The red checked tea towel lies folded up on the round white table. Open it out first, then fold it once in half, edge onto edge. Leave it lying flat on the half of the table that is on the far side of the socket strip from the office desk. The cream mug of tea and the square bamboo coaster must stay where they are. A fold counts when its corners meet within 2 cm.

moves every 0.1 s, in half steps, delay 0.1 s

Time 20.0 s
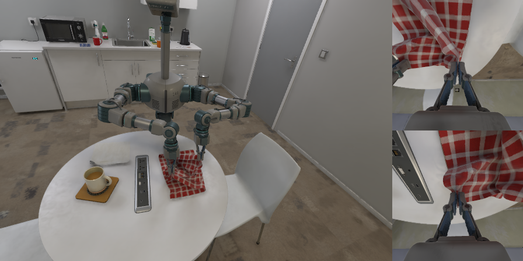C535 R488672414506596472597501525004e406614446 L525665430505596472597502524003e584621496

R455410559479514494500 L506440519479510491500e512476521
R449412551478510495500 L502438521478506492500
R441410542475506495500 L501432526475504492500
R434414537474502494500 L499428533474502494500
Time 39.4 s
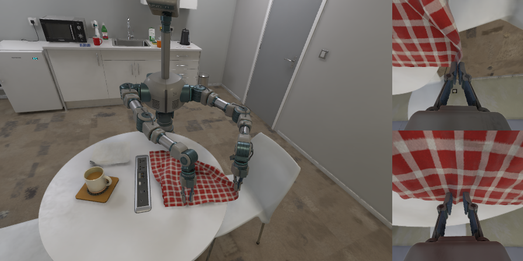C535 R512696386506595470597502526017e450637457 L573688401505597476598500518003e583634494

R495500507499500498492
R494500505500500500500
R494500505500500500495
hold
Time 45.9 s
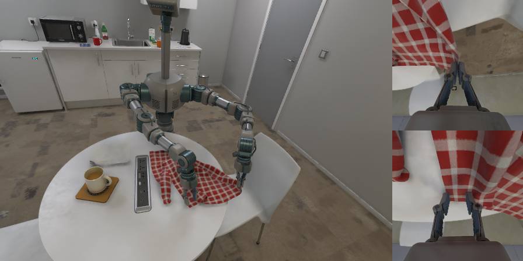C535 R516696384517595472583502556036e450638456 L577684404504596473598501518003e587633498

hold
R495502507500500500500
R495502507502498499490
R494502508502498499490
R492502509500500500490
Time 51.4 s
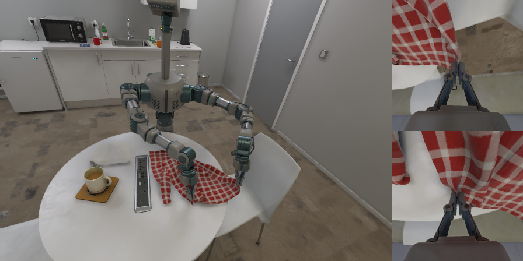C535 R516693388518594471585500552003e441635452 L574682404505596471598500518003e588632499

R464400544499532498500 L440430522493500498500
R462400545499532498500 L438430523493500498500
R458402546500530500500 L441430526494500500500e498472501
R451406547497526500500 L445430534493500498500e500472503
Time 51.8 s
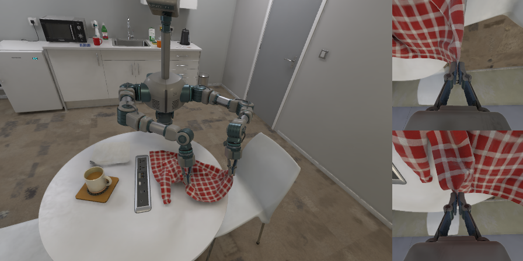C535 R509673397512593465595500532003e429621448 L562668409507594466598500518003e589627501

R442412549490518498500 L450432540487500498500e509476516
R432420550482508497500 L455434543479500497500
R424424549479504497500 L459434548478500495500
R419430550479502497500 L461436554479500497500
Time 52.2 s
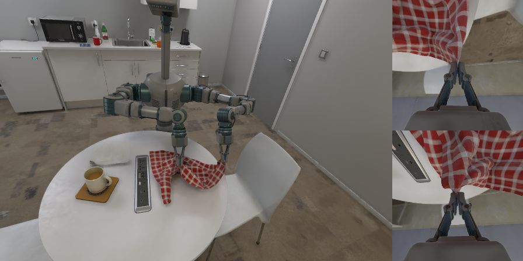C535 R498654407509590456598500519003e414608448 L551653417509589456598500518003e591621505

R421432549481500496500 L463434555479500497500
R421434549481500496500 L463434555481500496500
R419432547479500497500 L464434554481500496500
R418432548480500498500 L463434555482500497500
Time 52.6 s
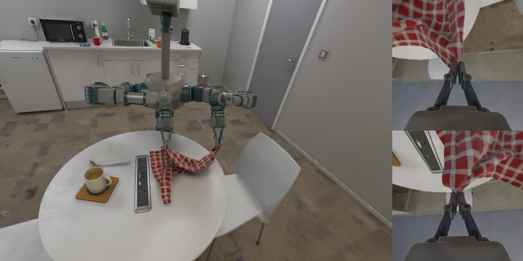C535 R481640417512581443598499519003e394600452 L543639429512580442598499519003e595617512

R421432549480502498500 L464434557482500497500e501470517
R421432549479502497500 L463434555479500497500
R421432549479500497500 L463432555479500497500
R419432550480500498500 L463432555481500496500
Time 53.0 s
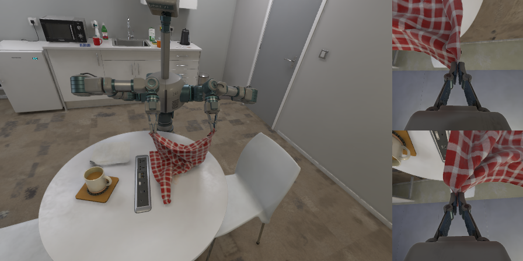C535 R462624429514569429598499519003e373593461 L535624442514568428598500519003e595609516

R421432549479502497500 L463432555479500494500
R425428550478502495500 L464430557478500495500
R434422556478502495500 L469424560478500495500
R448416560476500497500e456478553 L472416563478500495500e486452514
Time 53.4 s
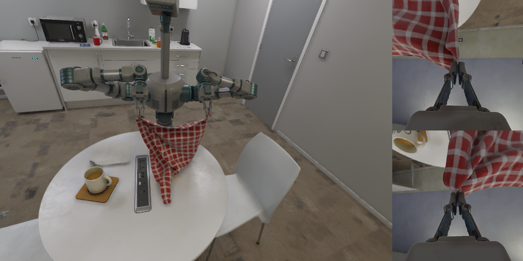C535 R446610440516556419598499519003e358590472 L528610455516555418598500519003e593601518

R462412564476500497500e472470550 L476412565478500495500e486450520
R473408567476502497500e486466543 L482408568475500495500e487446534
R483408567475502495500e497464539 L484408568475500495500e489446546
R487406568473500496500e500462540 L487408568475500495500e486452543
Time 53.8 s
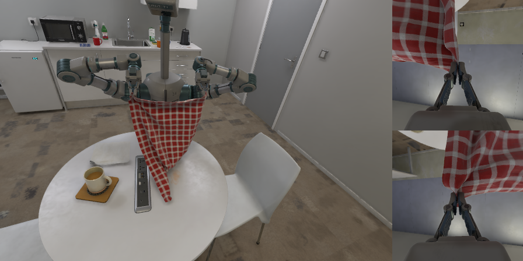C535 R439594452518542411598499519003e354585481 L523593467517541410598500519003e591592523

R487406568473500496500e502464540 L487408566475500495500e487460534
R487406568475502495500e502464540 L487408566475500495500
R489408567472502495500e502468540 L487408566474500494500
R489408567469500495500 L487408568472500495500
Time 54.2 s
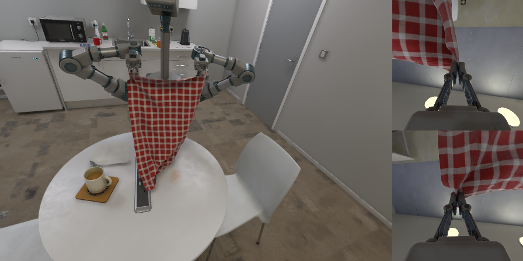C535 R436574466518523405598500519003e353577490 L521574482518522404598500519003e587582532

R487410568472500495500 L486410570472500495500
R486410570475500495500 L486410570472500495500
R487414568472500495500e512476524 L486414567472500495500
R486420564472500495500e519480507 L488420563473500496500
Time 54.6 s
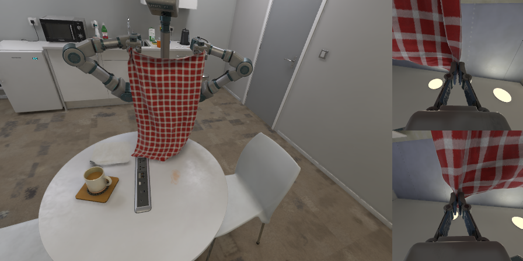C535 R433555481519503402598500519003e354571499 L518554497518502402598500518003e583575538

R490438550478500495500e520484499 L490438550478500495500
R494458534485500497500e517490499 L493458535485500497500e490490506
R497478515 L496478517492500499500
R498492504497502500500 L500490506
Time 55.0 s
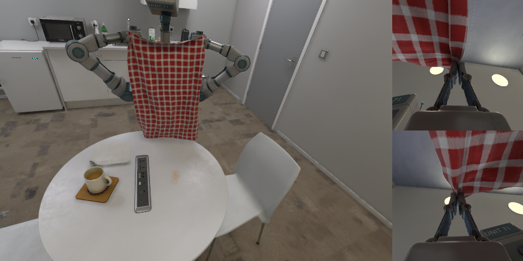C535 R431542493519486403598500519003e358567500 L516541508518486403598500518003e580571543

hold
L500498503
hold
hold
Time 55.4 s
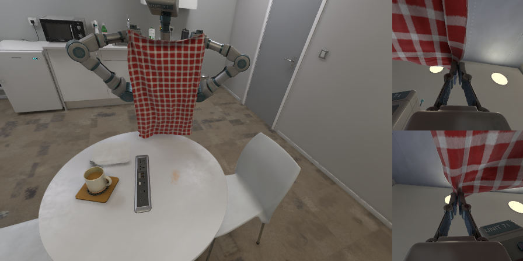C535 R431541493518485403598500519003e359567500 L516540508518484403598501518003e580571542

R500498500
R503498497
R504498499 L501500502
hold
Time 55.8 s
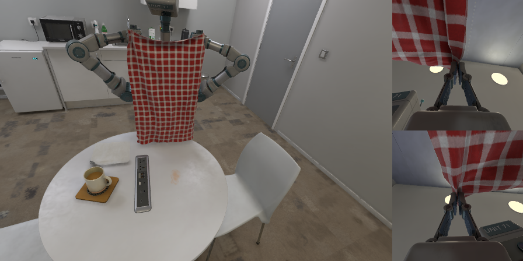C535 R431541492518485403598500519003e359567500 L516540508518484403598501518003e580571542

L500498503
hold
hold
hold
